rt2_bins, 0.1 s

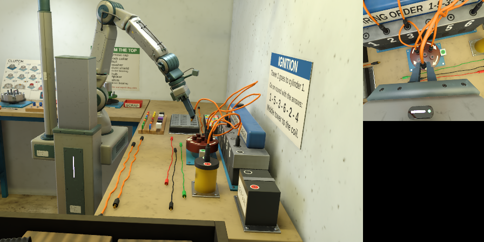R -68 -455 188, -1 -48 -88, -100 3 0, 14. Base. Camera -1422 -523 512, 96 8 -26, 9 -99 4

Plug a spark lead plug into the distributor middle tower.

0 127 120 121 119 128 134 255 128 128 128
